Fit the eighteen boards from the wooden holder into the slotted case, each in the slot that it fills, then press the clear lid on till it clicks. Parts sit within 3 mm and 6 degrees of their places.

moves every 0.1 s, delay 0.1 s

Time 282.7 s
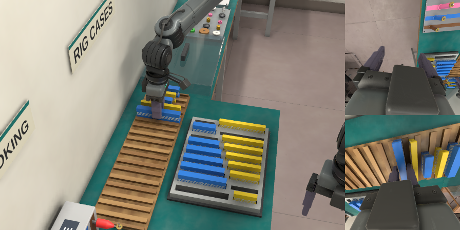C541 R495734519500600500523500597024e557632563 L583687382500600500412500548094e633643456

hold
hold
hold
hold
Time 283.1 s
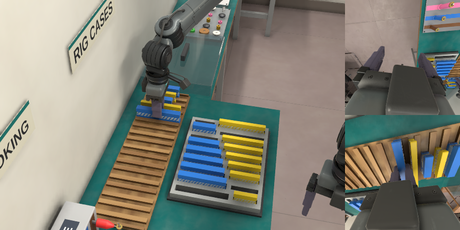C541 R495734519500600500523500597017e557632563 L583687382500600500412500548094e633643456

R500499500
R500491500
R500481500
R501474498
R503472492
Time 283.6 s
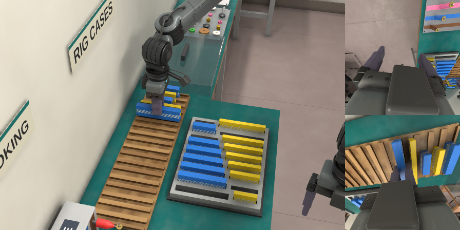C541 R495728519500600500523500597017e561631562 L583687382500600500412500548094e633643456

R508480479
R513489465
R516496457
R517499455
